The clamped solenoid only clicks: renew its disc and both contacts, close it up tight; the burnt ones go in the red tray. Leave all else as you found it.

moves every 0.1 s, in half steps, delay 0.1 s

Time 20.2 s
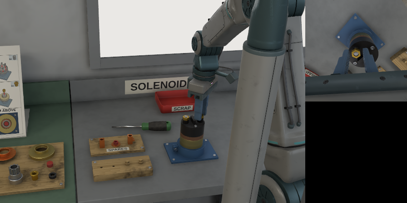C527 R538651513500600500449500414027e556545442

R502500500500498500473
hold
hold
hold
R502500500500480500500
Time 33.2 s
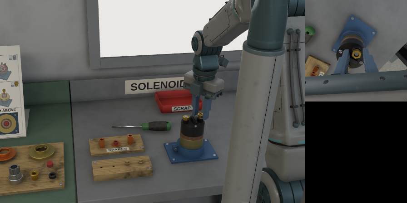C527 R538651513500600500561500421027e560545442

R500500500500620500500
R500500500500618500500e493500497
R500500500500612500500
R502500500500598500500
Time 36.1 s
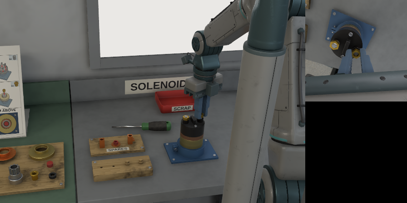C527 R538651513500600499556500583016e567545445

R498500502500380500500
R498500500500380500500
R498500500502380500500
R498500500500380500500e525504508
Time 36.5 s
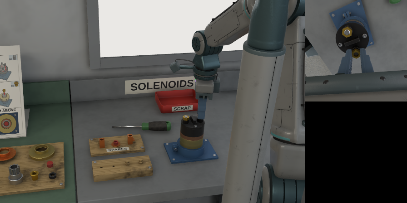C527 R538650513500600500476500597016e571545446

R498500500500382500500
R498500500500392500500
R498498500500410500500
R500494500500444500500
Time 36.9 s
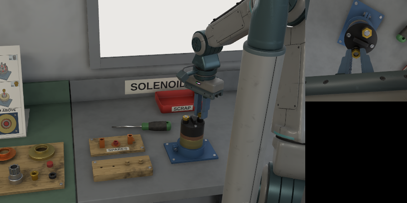C527 R538650513501600500421501561016e575546447

R500490500
R500490498
hold
hold
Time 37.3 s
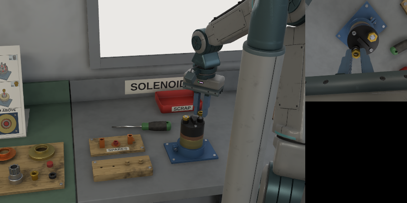C527 R538649513501600500412501547016e576546447

hold
R498490500500504500500
R493480497500514502500
R478476487500540502500
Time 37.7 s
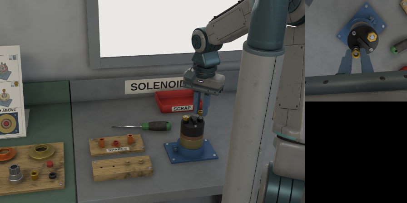C527 R537647513500600500414500551016e575546445

R458484476500568500500
R441496468500588500500
R432508464498598500500
R432518462498602500500
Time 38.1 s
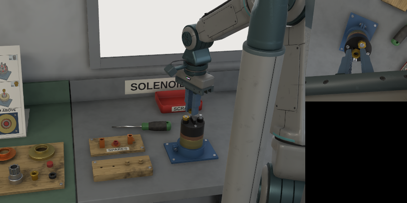C527 R527646507500600500453500588016e569544442

R432524462498604500500
R434528463500604500500
R436530465500604500500
R438536465500602500500
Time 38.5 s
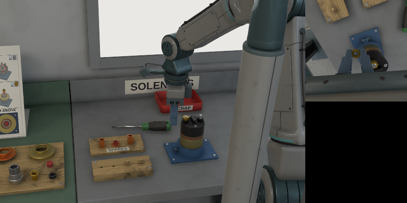C527 R514651500500600500522500597016e562545443

R438540465500602500500
R440542466500604502500
R441544468500604502500
R447548471500602500500
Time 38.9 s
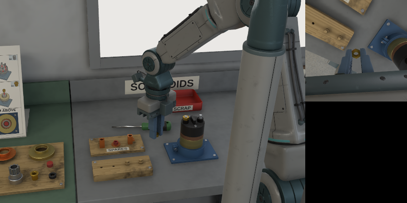C527 R500661492500600500585500552016e553547445

R452548475500594500500
R465538481500572500500
R480524487500546502500
R491512493500524502500
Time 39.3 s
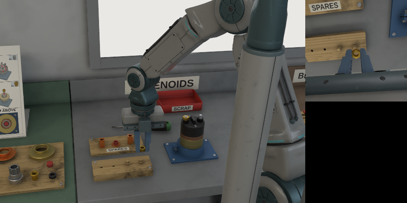C527 R494668489500600500599500510016e544550447

R495506497500512500500
R498502498500506500500
hold
hold
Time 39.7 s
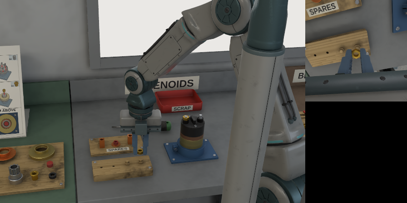C527 R494668488500600500600500506016e544550447

hold
hold
R502510500
R502518498
R504526497
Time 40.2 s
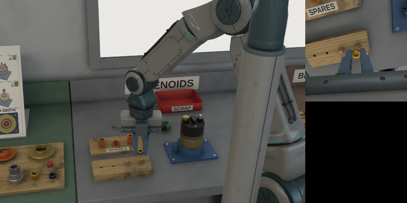C527 R494670488500600500600500506016e543550447

R502524498
R502520500
R500514500
R500514500
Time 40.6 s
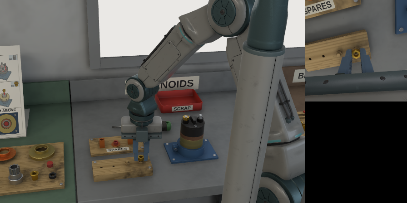C527 R494674488500600500600500506016e542552449

R500512500
R502508500
hold
hold
R500504500498500500511
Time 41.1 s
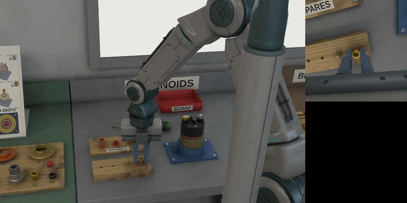C527 R494675488500600500600500506016e541552450

hold
hold
hold
hold
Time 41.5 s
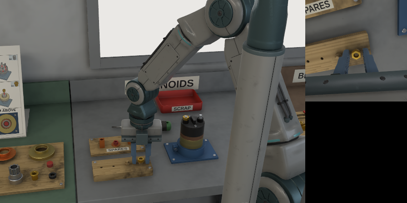C527 R494676488500600499600500506027e541553451

hold
R502486500
R502472500500504500500
R502454502500522500500
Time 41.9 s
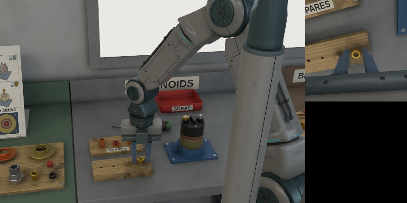C527 R494672488500600499600500504027e542552449

R505442503500546500500
R514426510500572498500
R527418516500588498500
R540420526500596500500
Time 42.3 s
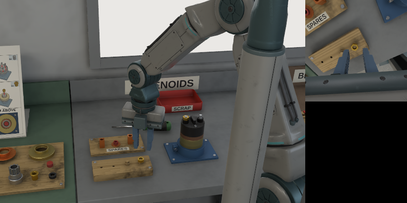C527 R497660490500600499593499462027e546547441

R550428535500598500500
R561442542500598500500
R566454547500598500500
R572466552500598500500
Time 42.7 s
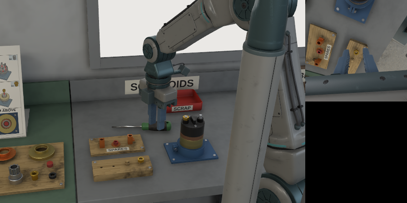C527 R508647498500600500548500412027e551544435

R574476552500596500500
R574488552500590500500
R568498547500582500500
R549504533500560498500
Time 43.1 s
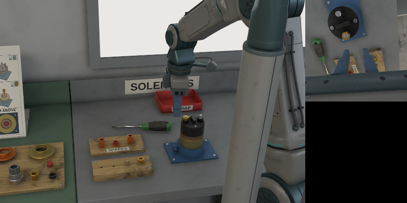C527 R522644508499600500487500401027e553544437

R527504520500536498500
R511504508500518500500
R507502505500510500500
hold
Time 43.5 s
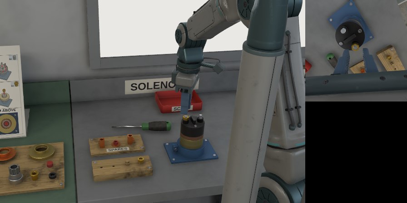C527 R527645511500600499469499405027e553544438

hold
hold
hold
R502514500
R502526500
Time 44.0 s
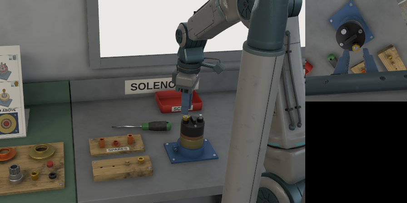C527 R526645511500600500469500405027e553544439

R502534500
R500530500
R500520500
hold
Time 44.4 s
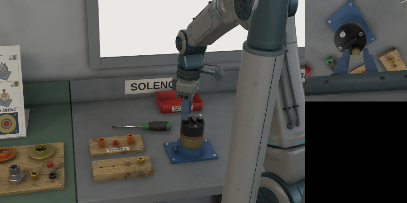C527 R527651510500600499469499405027e552545441

R500500500
R500500500502500500473
hold
R500500500500500500500
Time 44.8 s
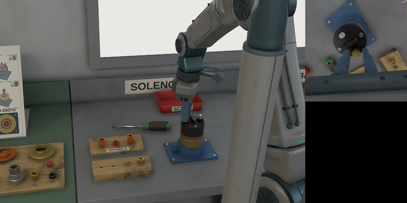C527 R527651510500600500469500405016e552545441

hold
hold
hold
R500500500500468500500
R500500500500434500500
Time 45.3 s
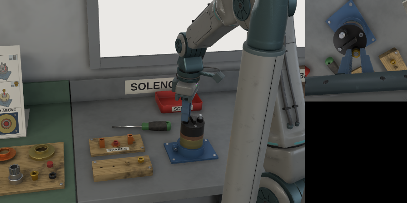C527 R527651510500600500475500403016e552545441

R500500500500404500500
R500500500500390500500
R500500500500382500500
R500500500500380500500
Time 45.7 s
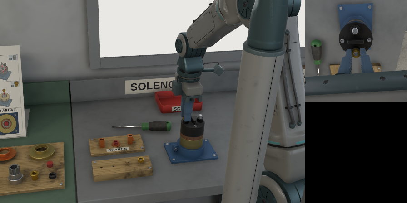C527 R527651510500600500554500416016e555545442

R500500500500380500500
R500500502500380500500
R500500502500380500500
R500500502500380500500
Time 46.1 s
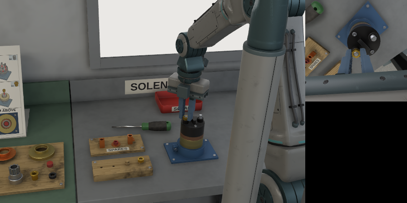C527 R527651510500600500599500483016e558545443

R500500502500380500500
R500500502500380500500
R500500502502380500500
R498500502502380500500
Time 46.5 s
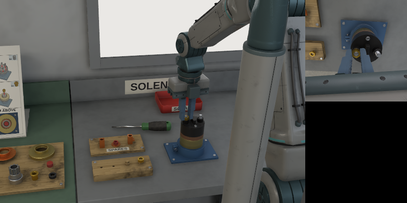C527 R527651510500600500585500553016e561545444

R498500500500380500500e522502511
R498500500500380500500
R498500500500380500500
R498500500500378500500
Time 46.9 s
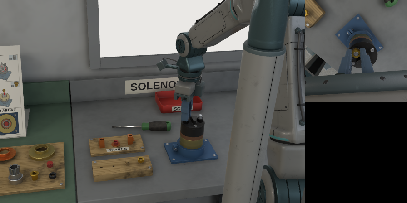C527 R527651510500600499519501598016e565546446

R498500500500378500500
R500500500500380500500
R500500500500380500500
R500500500500380500500
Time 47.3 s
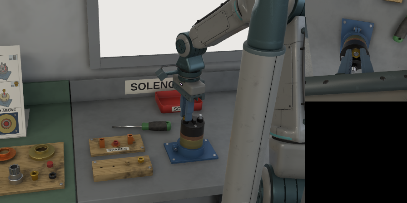C527 R527651511500600499440501580016e568547448

R500500500500380500500
R500500500500382500500
R500500500500394500500
R500500500500414500500
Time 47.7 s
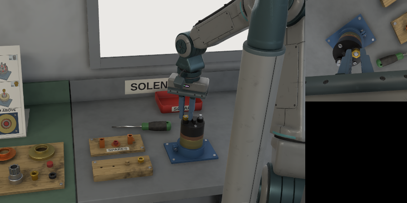C527 R527651511501600500400501505016e573548451

R500500500500448500500
hold
hold
hold
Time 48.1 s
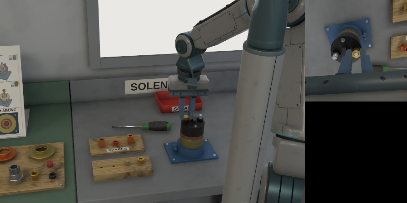C527 R527651511501600500401501490016e574548451

R500500500500500500511
hold
hold
hold
R500500500500520500500
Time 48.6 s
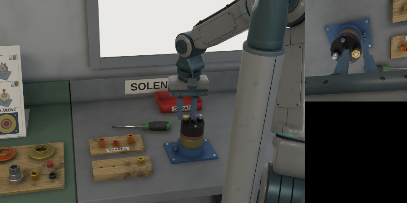C527 R527651511501600500401501490027e574548451

R500500500500556500500
R500500500500590500500
R500500500500610500500
R500500500500616500500
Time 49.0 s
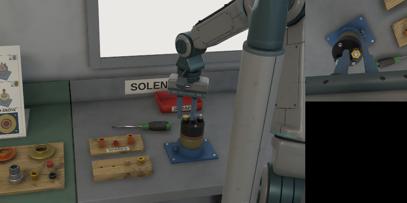C527 R527651511501600500409501541027e571547450

R500498500500618500500
R500498498500620500500
R500500500500620500500
R500500500500620500500
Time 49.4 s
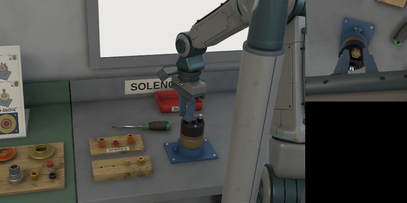C527 R527651511500600499478501598027e566546447

R500500500500620500500
R500500500500620500500
R500500500500620500500
R500500500500620500500
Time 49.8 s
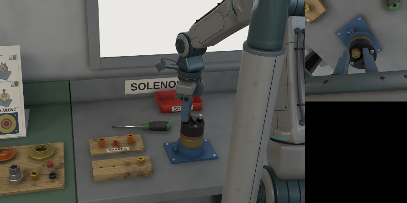C527 R527651511500600500549500587027e563546446

R500500500500620500500
R500500500500620500500
R500500500500620500500
R500500500500620500500
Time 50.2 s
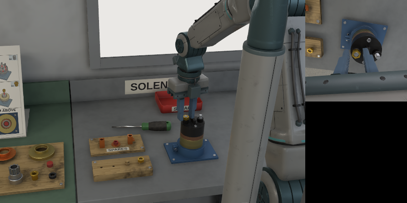C527 R527651511500600500599500513027e559545444

R500500500500620500500
R500500500500620500500
R500500500500620500500
R500500498500620500500
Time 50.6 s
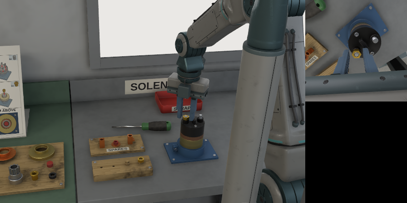C527 R527651511500600500576500435027e556545443

R500500500500620500500
R500500500500620500500
R500500500500620500500
R500500500500616500500
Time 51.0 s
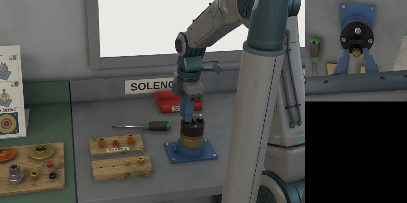C527 R527651511501600499514499401027e553545442

R500500500500608500500
R500500500502580500500
R500500500502542500500
hold
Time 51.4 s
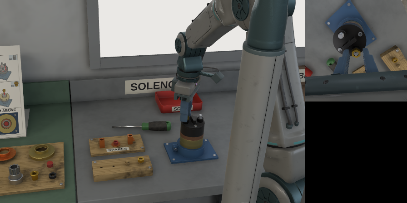C527 R526651511501600500459500409027e551545441

hold
R500500500500498500473
hold
hold
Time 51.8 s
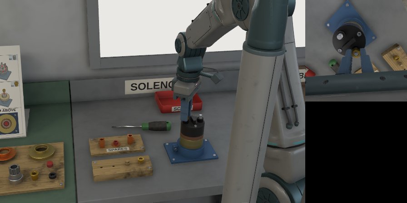C527 R527651511501600500459500409016e551545441

hold
R502500500500480500500
R502500500500444500500
R502500500500410500500
R502500500500392500500
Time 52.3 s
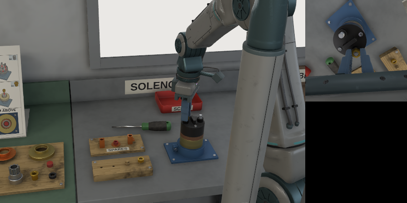C527 R527651510500600500491500400016e552545441

R502500500500384500500
R500500500500380500500
R500500502500380500500
R500500502500380500500
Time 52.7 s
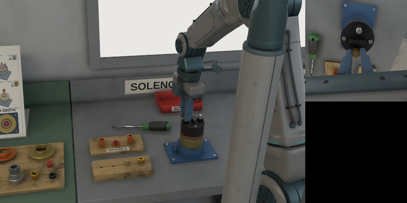C527 R527651510500600500566500425016e555545442

R500500502500380498500
R500500502500380498500
R500500502500380500500
R500500502500380500500
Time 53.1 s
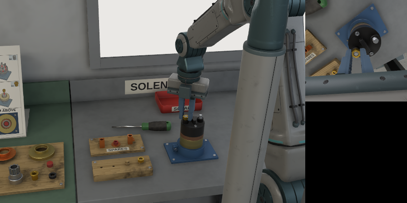C527 R527651510500600500599499488016e558545443

R500500502500378500500
R498500502500380500500
R498500502500380500500e522502511
R498500502500380500500
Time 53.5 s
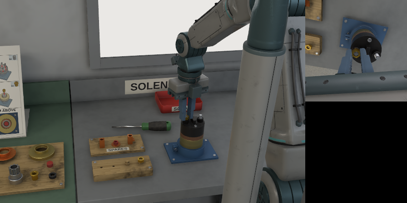C527 R527651510500600500576500565016e562545445

R498500502500378500500
R498500502500380500500
R498500502500380500500
R498500500500380500500
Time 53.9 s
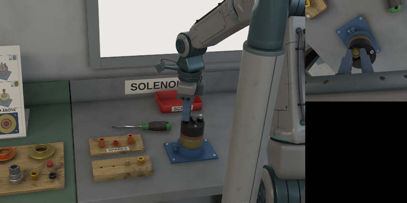C527 R527651510501600500503500600016e566546447

R498500500500380500500
R498500500500380500500
R498500500500380500500
R498500500500380500500
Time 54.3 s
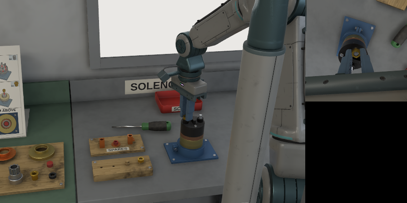C527 R527651511501600500422501562016e570547449

R498500498500384500500
R500500498500392500500
R500500498500420500500
R500500498500458500500
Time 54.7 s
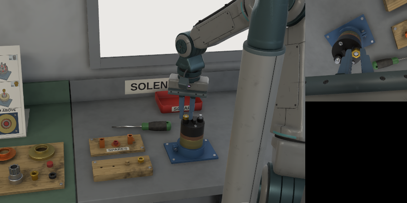C527 R527651511500600500400500495016e574548451

hold
hold
hold
R500500498500502500511
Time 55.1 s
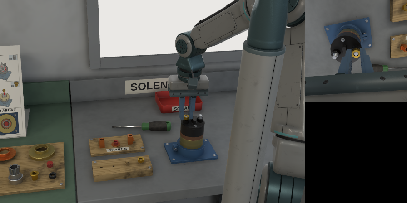C527 R527651511500600500401500489016e574548451

hold
hold
hold
R500500500498520500500
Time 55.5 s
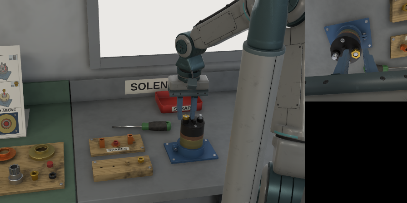C527 R527651510500600500400500491027e574548451

R500500500500556500500
R500500500500588500500
R500500500500608500500
R500498500500618500500
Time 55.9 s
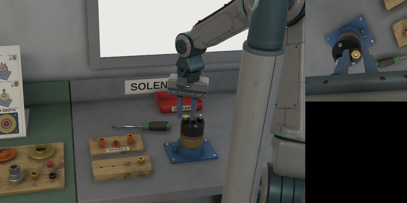C527 R527651510500600500409500541027e571547449

R500498502500620500500
R500500500500620500500
R500500500500620500500
R500500500500620500500
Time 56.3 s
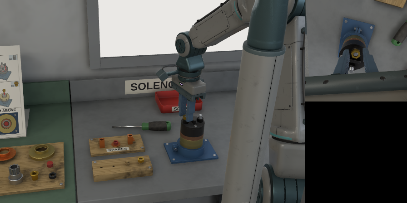C527 R527651511500600500469501595027e566546447

R500500500500620500500
R500500500500620500500
R502500500500620500500
R500500500500620500500
